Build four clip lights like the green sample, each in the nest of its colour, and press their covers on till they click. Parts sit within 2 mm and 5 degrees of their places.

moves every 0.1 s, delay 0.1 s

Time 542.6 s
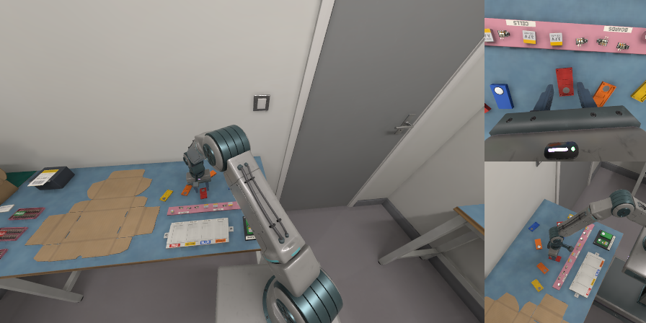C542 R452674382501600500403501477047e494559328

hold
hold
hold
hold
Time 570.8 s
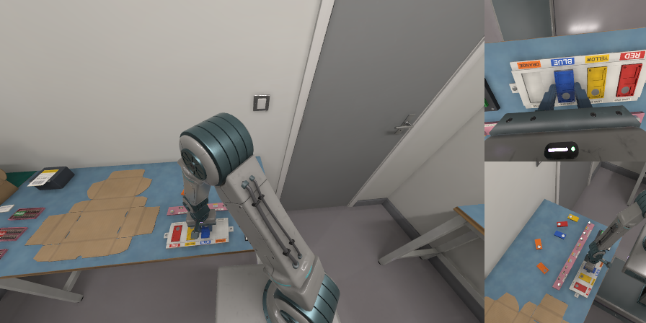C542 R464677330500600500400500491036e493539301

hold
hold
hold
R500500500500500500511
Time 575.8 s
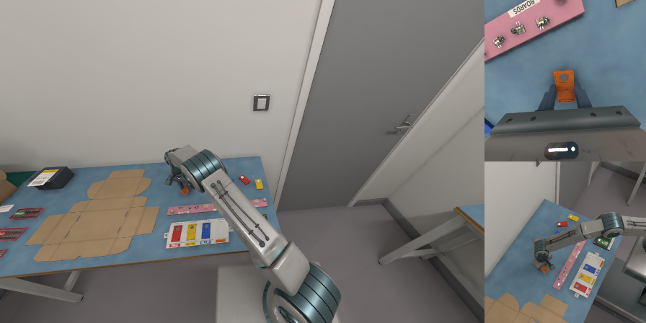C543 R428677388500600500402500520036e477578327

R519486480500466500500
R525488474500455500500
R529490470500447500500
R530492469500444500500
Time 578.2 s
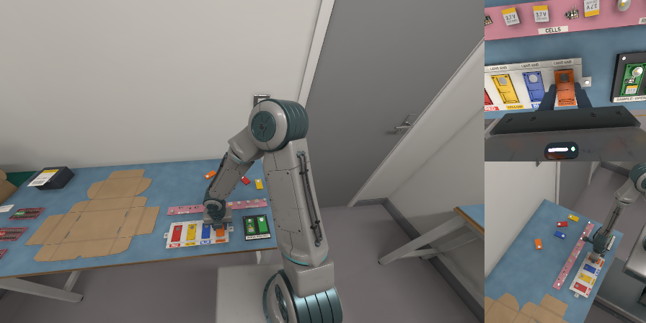C542 R479676331500600500600500509036e522540321

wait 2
R500502500
R500504500
R500505500
R500504500
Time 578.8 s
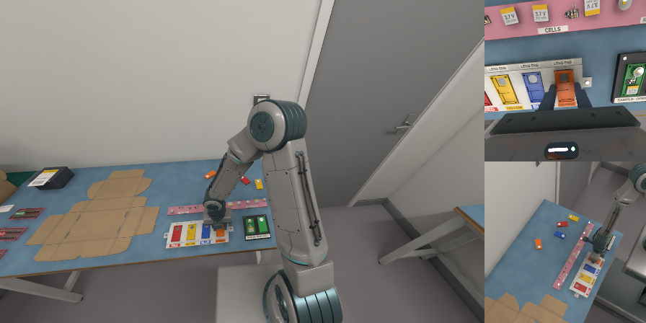C542 R480677331500600500600500509036e521540321

hold
hold
hold
R500500500500500500511
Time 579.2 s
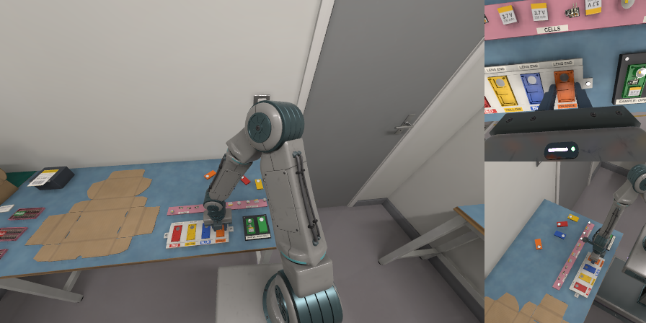C542 R480678331500600500600500509036e520541322

hold
hold
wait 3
R500494500
R499487501500501500500
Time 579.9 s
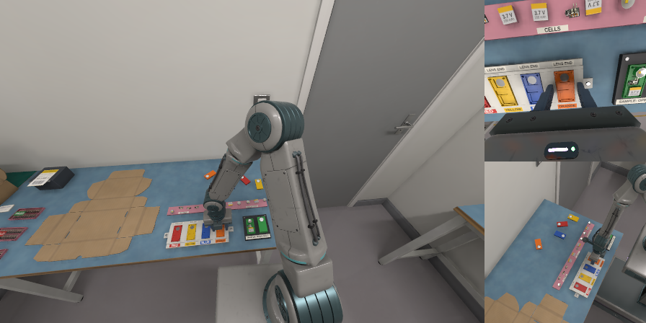C542 R479678331500600500600500509047e520541322

R490483505500509500500
R478484511500520500469
R462488518500533500500
R451491524500542500500
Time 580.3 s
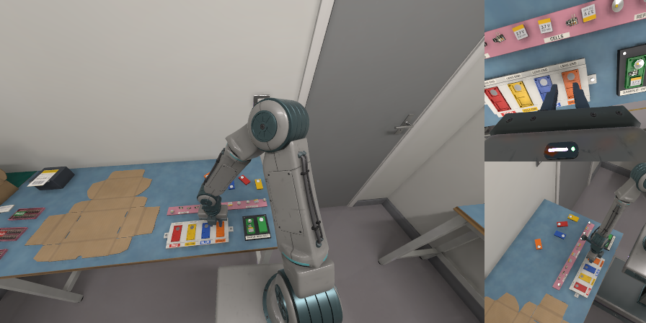C542 R473671334500600500600500490016e521539320

R444493528500549500500
R441495529500552500500
R440497530500553500500
R441500530500553500500
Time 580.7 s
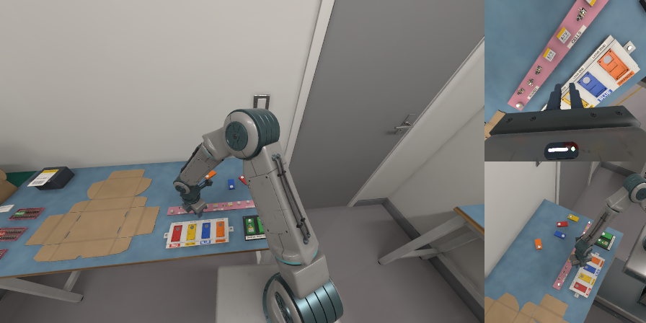C542 R451669345500600500570500429016e508544321

R444502528500550501500
R449504525500545501500
R461507520501535500500
R474510514501524500500
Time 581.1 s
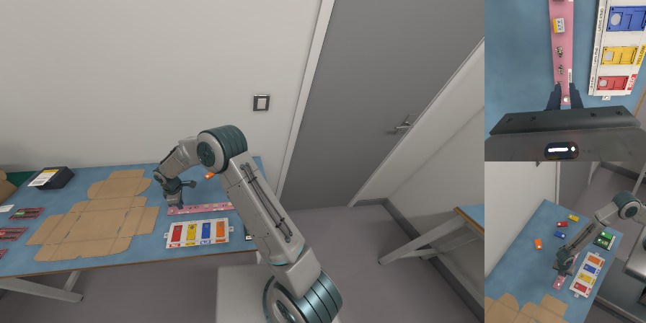C543 R428671357501600500505499400016e489558323

R487511507501512501500
R496510503500505501500
R500506500
hold
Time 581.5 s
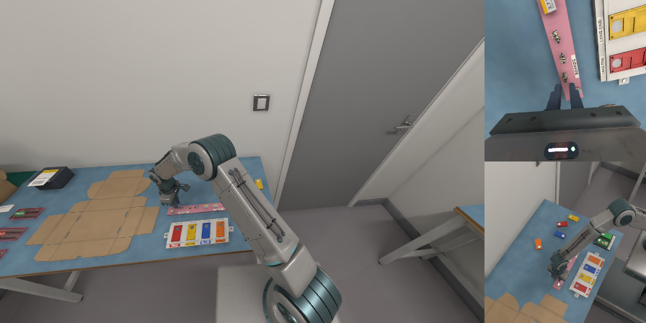C543 R424675359500600500493500400016e485563323

hold
hold
hold
R500505500500497500500
R500510499500495500500
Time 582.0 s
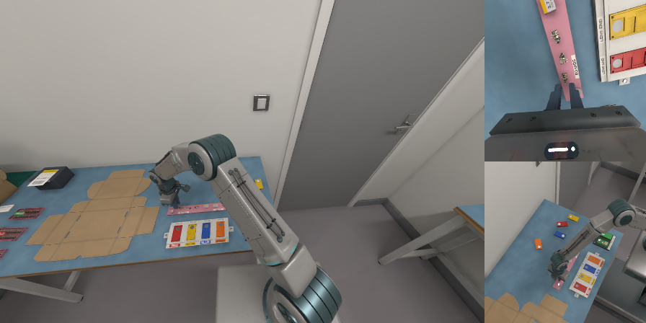C543 R424674359500600500493500400016e485563323

R500512499
R501509499
R501505500
hold
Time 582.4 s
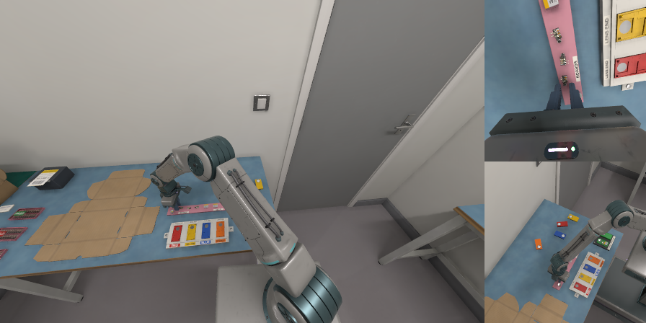C542 R424678359500600500498500400016e484565324

hold
R500499500500500500492
hold
hold
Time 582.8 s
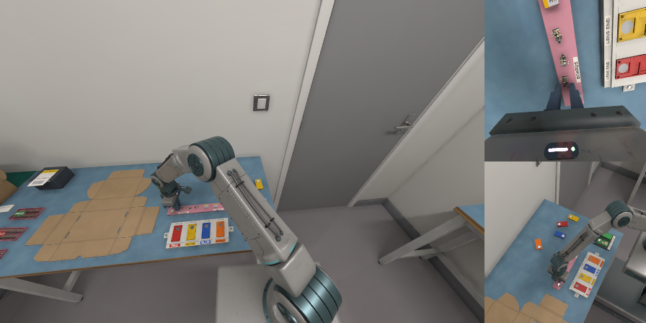C542 R424679359500600500498500400008e484565325

R500500500500500500497
hold
hold
R500500500500500500509
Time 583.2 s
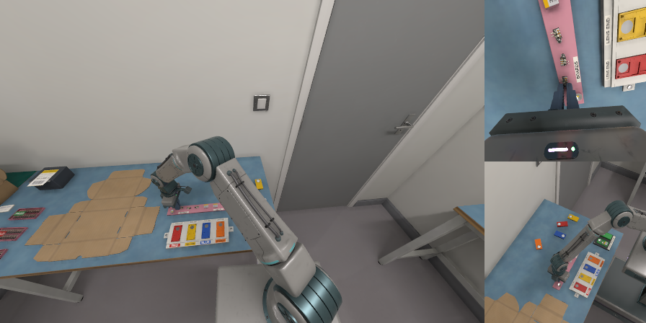C542 R424679359500600500498500400005e484565325

hold
hold
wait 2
R500493499
R501487498
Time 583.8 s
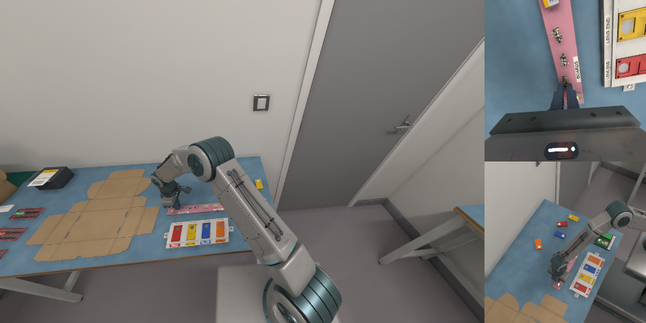C542 R424679359500600500498500400006e484565325

R502480489500499500500
R503479476500497500500
R504482461500496500500
R506489450500495500500
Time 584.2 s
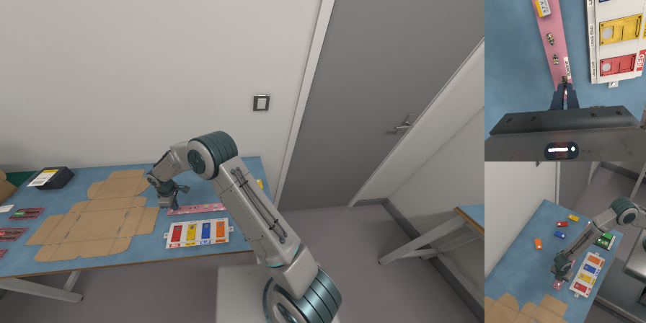C543 R425671353500600500500500400006e486559321

R506496446500495500500
R506501448500495500500
R505509459500496499500
R503514473500497499500
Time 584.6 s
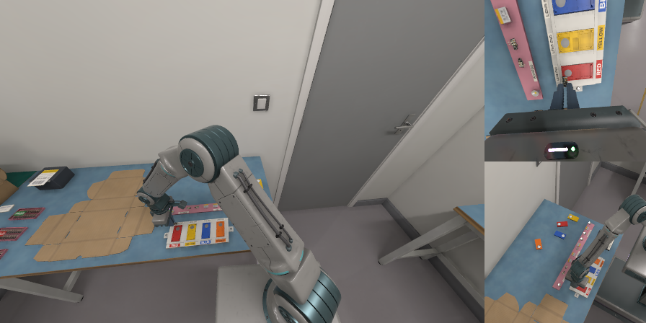C542 R427670330500600501508501400006e486549310

R501516487
R501513495
R501508499
hold
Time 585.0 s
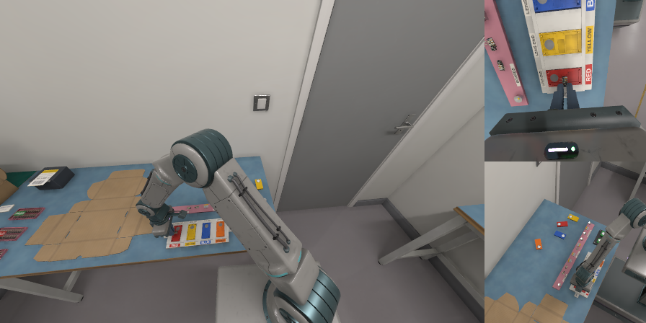C542 R427676326501600500509500400006e484551309

hold
R500499501
hold
hold
hold
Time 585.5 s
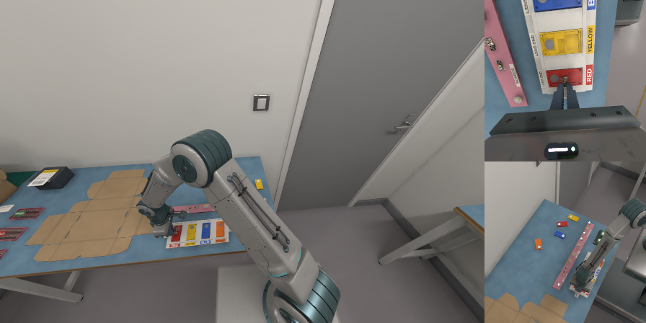C542 R427676327500600500509500400006e484551309

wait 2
R500501500
R500502500
R500504501
R501504500
hold
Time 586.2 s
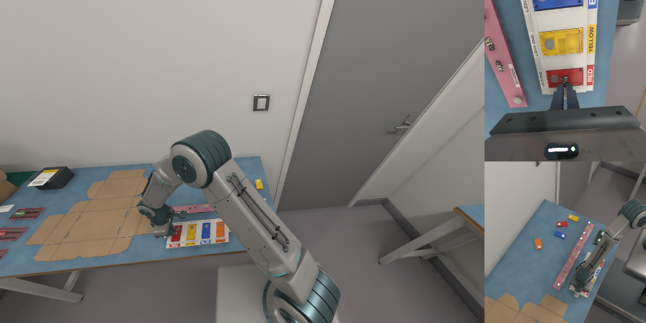C542 R427677327500600500509500400006e483552310

hold
R500500500
hold
R500500500500500500510
R500500500500500500509
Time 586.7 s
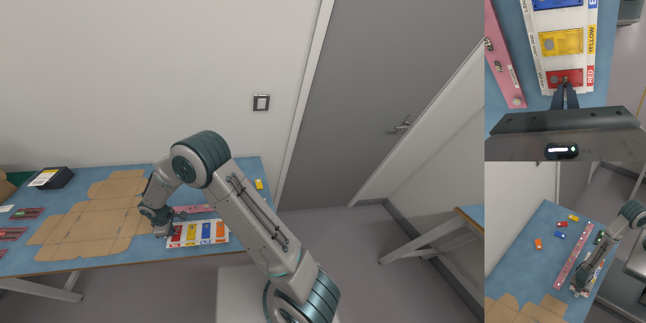C542 R427677327500600500509500400006e483552310

hold
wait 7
R500494500
R501488500500501500500
R502486503500509501500
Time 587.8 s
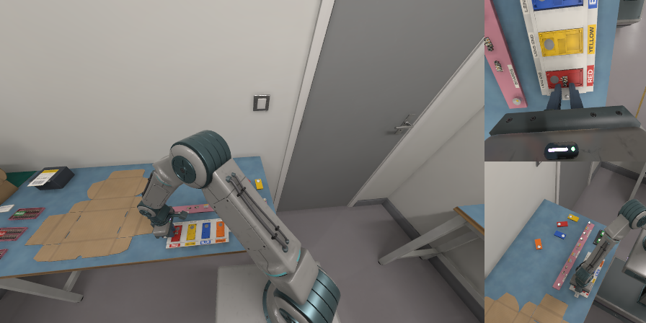C543 R427677327500600500509500400015e483552310

R503488507500520501500
R505491512499533500500
R506493515499542500500
R507495517500549500500
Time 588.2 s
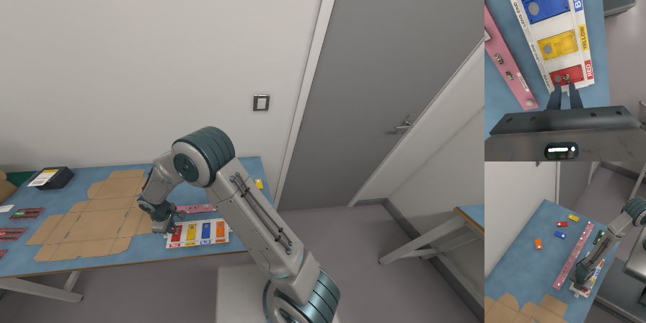C542 R429672329500600500483500401015e485549308

R507495517500552500500
R507496518500553500500
R508497518500553500500
R508497518500553500500
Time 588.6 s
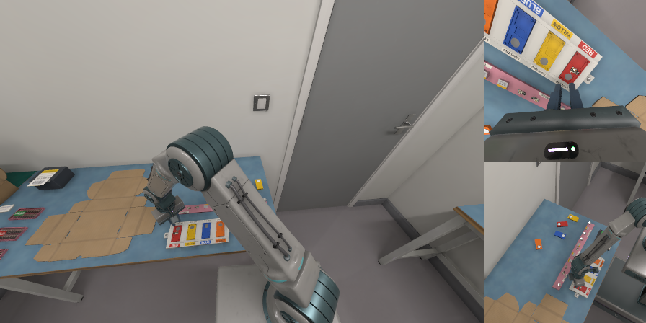C542 R431670336500600500423500437015e484547304

R508498518499553500500
R508499519499553500500
R508500519500553500500
R507500518500553500500
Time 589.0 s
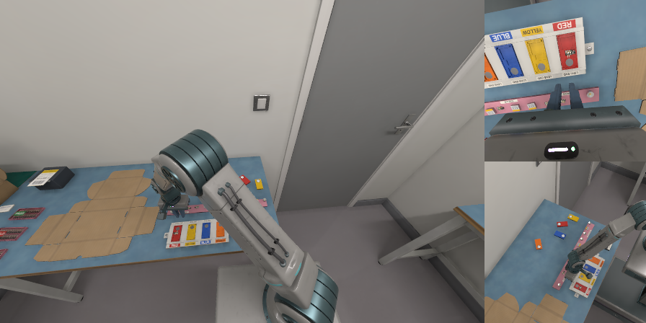C542 R435669344500600500400500507015e482548302

R507501518500553500500
R508502519500553500500
R508502518500552500500
R507503517500550500500
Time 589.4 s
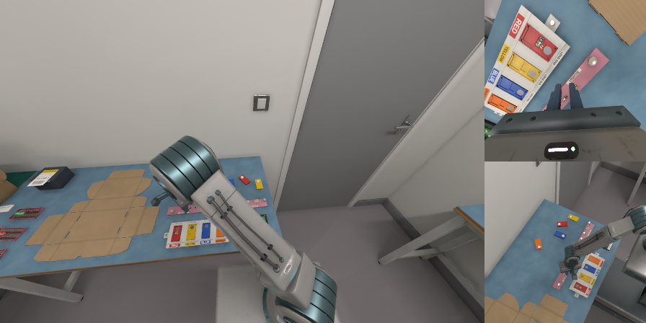C543 R438669351500600500432500573015e478550300

R506504515500545500500
R505506512500535500500
R504507508500524500500
R502509504500512500500
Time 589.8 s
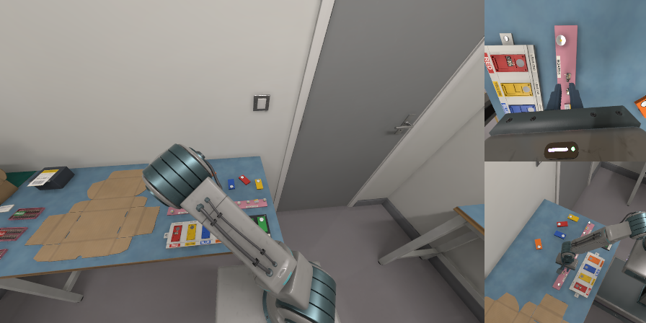C543 R441671357500600500488500599015e474554300

R501509501
R500506500500500500500
hold
hold
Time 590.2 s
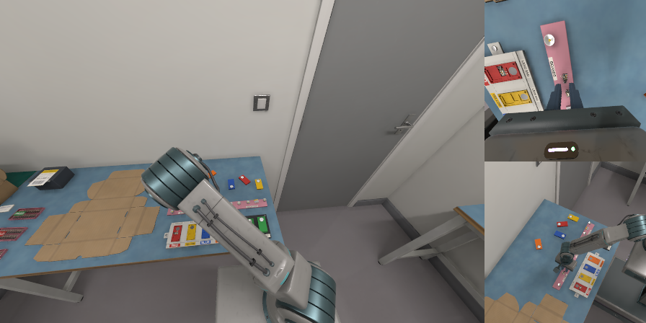C542 R441674358500600500499500600015e472556301

hold
R501505500500503500500
R502509500500505500500
R501511500500504500500
R500508500
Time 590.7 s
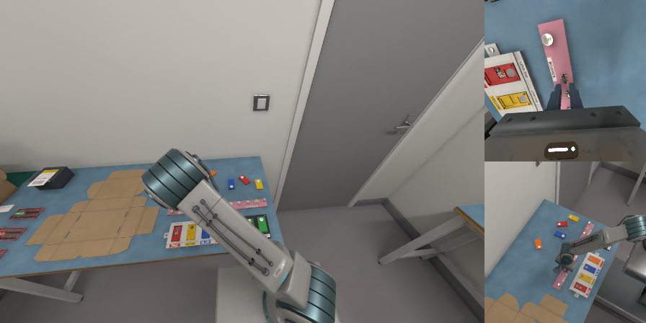C543 R441677358500600500503500600015e471558301

R500505500
hold
hold
R500500499500500500492
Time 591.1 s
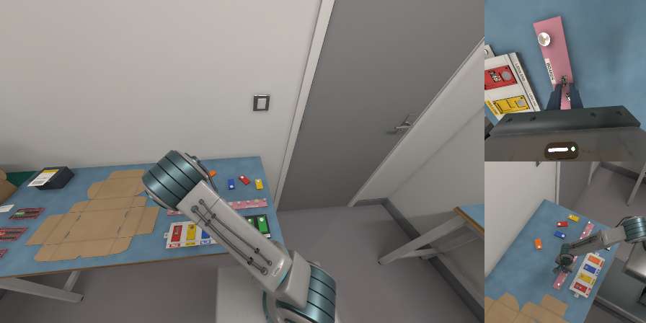C542 R441679358500600500504500600015e471559302

hold
hold
hold
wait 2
R500493500
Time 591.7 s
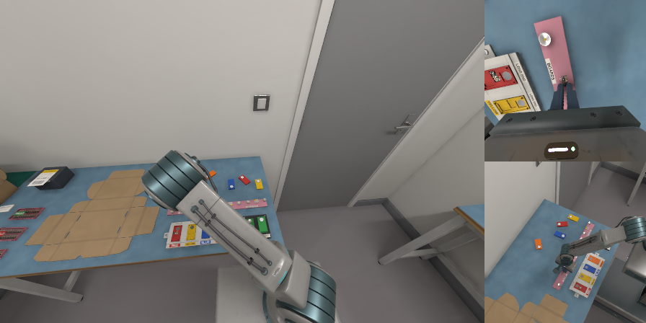C542 R441679358500600500504500600006e471559302

R500487500500499500500
R501485497500491500500
R501487494500480500500
R501490490500467500500
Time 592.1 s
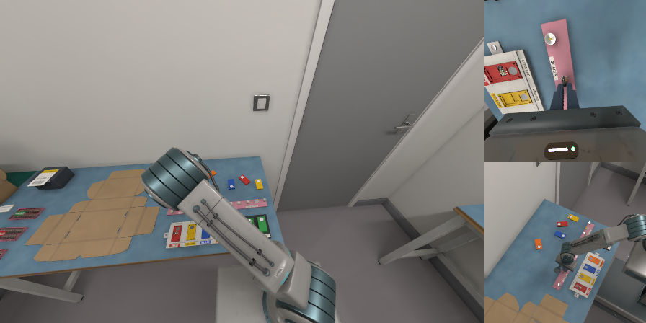C542 R441674357500600500496500600006e472556300

R501492486500457500500
R502493483500451500500
R502494483500448500500
R501495483500446500500
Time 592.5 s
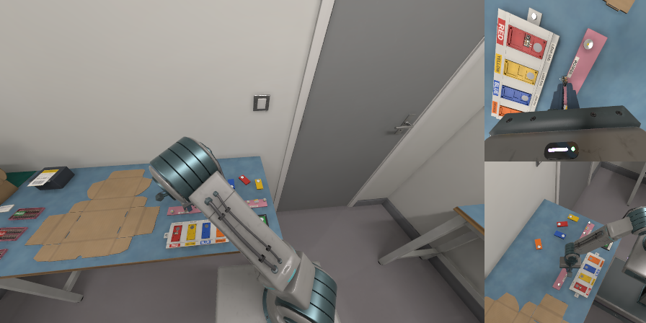C542 R442671352500600500439500579006e478551301

R501496483500446500500
R501496483500446500500
R502498482500447500500
R502499482500447500500
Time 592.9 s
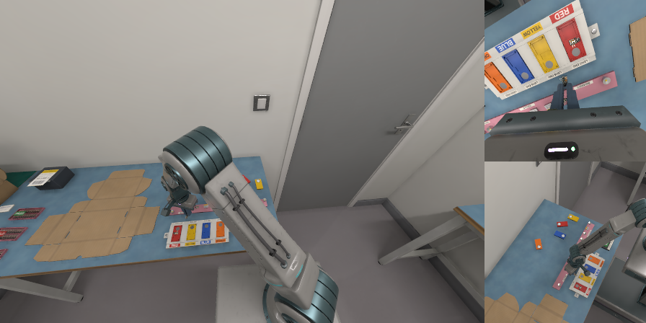C542 R442669344500600500400500505006e485545303

R502500483500446500500
R502500483500446500500
R501501483500446500500
R501502482500446500500
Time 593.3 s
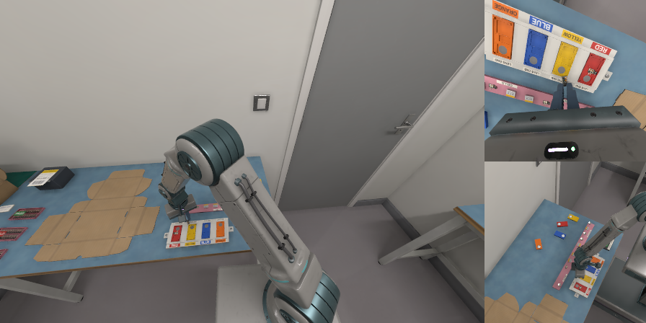C542 R443669338500600500418500442006e489543305

R501503483500447500500
R502504484500450500500
R501505485500454500500
R501507488500465500500
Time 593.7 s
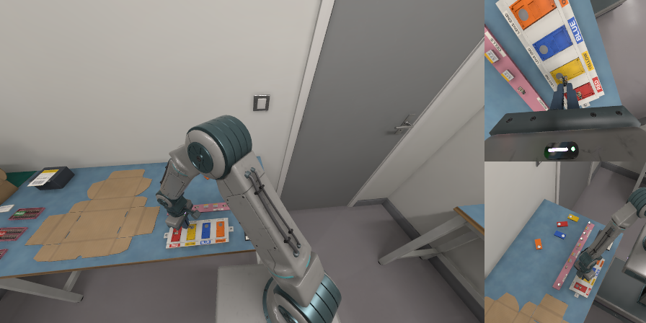C542 R443671331500600500478500402006e493543308

R501509492500476500500
R501511496500488500500
R500511499
R500507500
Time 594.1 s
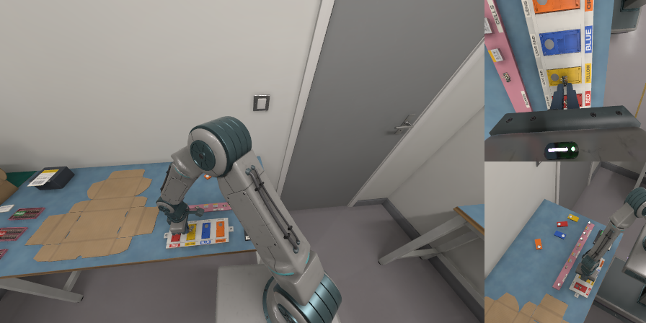C543 R443675328500600500508500400006e493545310

hold
R501500500500500500500
hold
R500500500
R500501500
